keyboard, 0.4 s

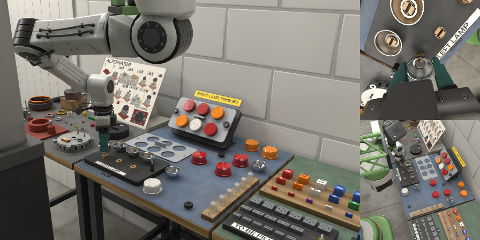R -264 540 1189, 0 100 0, 12 0 -99, 52. Base. Camera 613, 1 35 94, 100 -2 0

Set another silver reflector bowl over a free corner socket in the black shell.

> f21 x5
